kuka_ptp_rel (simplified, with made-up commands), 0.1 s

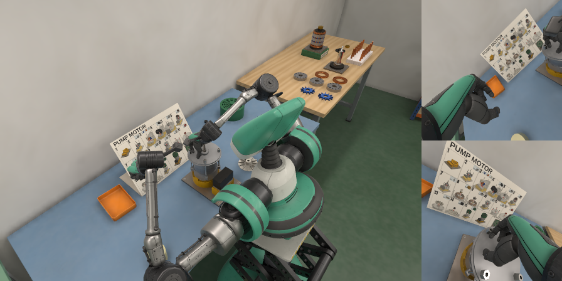R joints 143 17 -100 114 -92 88 -69, 445 41 210, 3 5 -100, 96 -26 1, 16, tips 15 23 124, 16 65 124, 6 43 74, -10 40 66, -22 39 59. L joints 87 90 -21 122 103 -100 27, 382 328 331, -1 0 -100, -99 17 1, 14, tips 15 -27 124, 15 -68 126, 6 -44 74, -10 -40 66, -21 -40 59. Torso joints 149. Base. Camera -196 633 1056, 50 -55 -66, -75 -66 -3

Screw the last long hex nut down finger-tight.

R: PTP_REL {A1 -0.01, A2 0.17, A3 -0.03, A4 0.13, A5 -0.04, A6 -0.03, A7 -0.03}
R: GRIP(19.9)
R: SET_index({index_x 0.0, index_y 1.3, index_z 0.2})
L: PTP_REL {A1 0.02, A2 -0.15, A3 0.02, A4 0.00, A5 -0.09, A6 -0.11, A7 0.07}
L: GRIP(14.5)
